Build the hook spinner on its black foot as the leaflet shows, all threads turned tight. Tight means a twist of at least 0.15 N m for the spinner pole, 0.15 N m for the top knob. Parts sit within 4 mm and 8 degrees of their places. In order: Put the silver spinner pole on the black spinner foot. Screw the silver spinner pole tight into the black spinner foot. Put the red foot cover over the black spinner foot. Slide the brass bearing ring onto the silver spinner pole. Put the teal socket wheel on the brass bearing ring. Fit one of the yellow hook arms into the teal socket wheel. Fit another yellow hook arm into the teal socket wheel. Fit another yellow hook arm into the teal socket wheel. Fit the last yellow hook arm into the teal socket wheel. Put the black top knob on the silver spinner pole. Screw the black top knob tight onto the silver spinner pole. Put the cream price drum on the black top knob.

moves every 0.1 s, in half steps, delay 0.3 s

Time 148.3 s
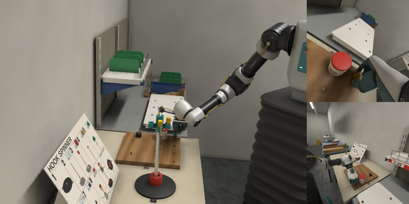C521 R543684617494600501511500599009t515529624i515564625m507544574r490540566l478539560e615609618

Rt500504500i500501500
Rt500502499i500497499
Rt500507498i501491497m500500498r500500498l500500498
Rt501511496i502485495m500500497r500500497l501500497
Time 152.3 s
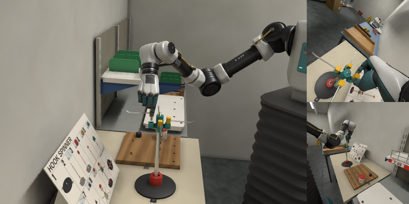C521 R509612520500600500502500400004t515534624i516560625m507545562r490542556l478542551e570597577

R503500501501504502500
R504500502506510505500
R504502502506510505500
R504502499
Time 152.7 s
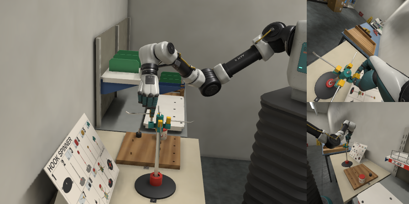C521 R509612520500600500502500400003t515534624i516560625m507545562r490543556l478542551e570597576

R503502501501502502500
R502502499
R502504499
R503504501
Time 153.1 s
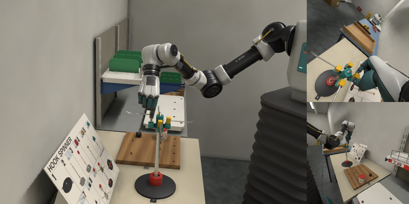C521 R510613521498600503497503400003t516534624i515560626m507545562r490543556l478542551e571599576

R504506499
R504506499
R503508501
R503508501
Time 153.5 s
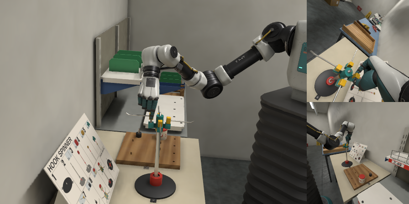C521 R509615521498600503496503400003t516534624i515560626m507545562r490543556l478542551e572599576

R503506501
R503506498
R503504498
hold
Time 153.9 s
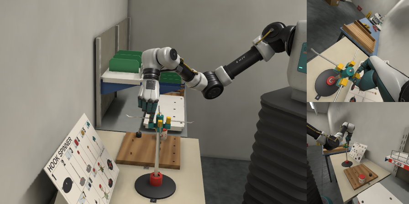C521 R509617521498600503497503400003t516534624i515560626m507545562r490543556l478542551e573600577

R503496501
hold
hold
hold
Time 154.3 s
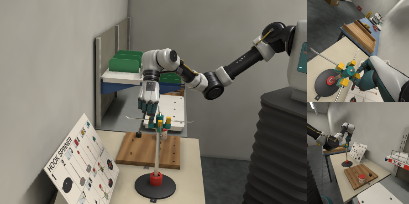C521 R509618521497600503496503400003t516534624i516560626m507545562r490543556l478542551e573600576

hold
hold
R503496501500506500500t501511496i502488495
R504496502500512500500t501508497i502490497
R505498504500512500500t500507498i501492498
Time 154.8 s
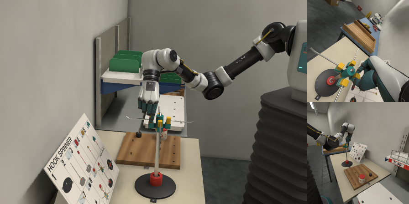C521 R509618521497600503496503400003t516534624i516560626m507545562r490543556l478542551e573600577

R503498505500512500500t500506498i501493498m500500501
Ri501494498l501499501
Rt501505499m500499502r500499501
Ri501495499m499499502r500499502l501499502
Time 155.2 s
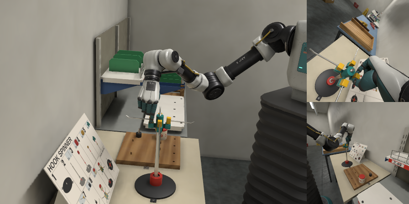C521 R510618521498600503489503401004t515534624i516560626m507545562r490543556l478542551e574601578

R503496498t500504499m499499502
Rt500503499i500496499m500500501
Rt500501500i500499500m501500500r500500499l500500499
R503496501t500499500i500501500m501501499
R503494501t500497500i500503500
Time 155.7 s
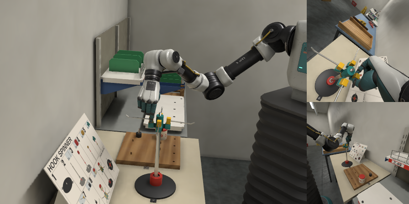C521 R509618521498600503487503401004t516533624i516561626m506544565r490542558l479541552e574601579

R503490501t500495500i500505500m500500499
R503472501t500487500i500514499m499498503r500499504l501498502
R499454506500504500500i499512500m499500504l500499505
R481458535497514502500m499500506l500499505
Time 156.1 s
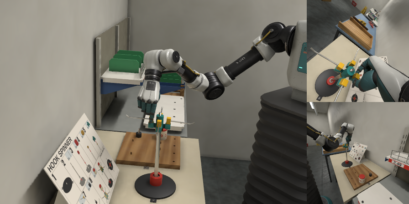C521 R509618522498600503487503401007t515531624i516562626m507545564r490542557l478541551e574601579

R464478571494526502500m500500506r500500502
R458502597493534500500m500500505r500500502
R463522608494536499500m500500504l500500502
R473542606496532498500r500500502
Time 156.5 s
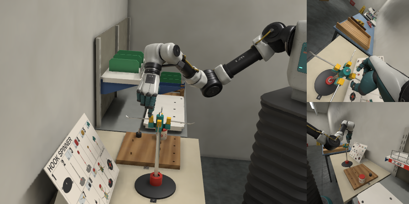C521 R507611524498600503482502402025t515520624i515575626m506544568r490541561l478540556e572598582

R481552603498530497500r500500502
R486560600501530497500r500500502l501500501
R489564597501528497500r500500502l501500501
R493568595501528497500
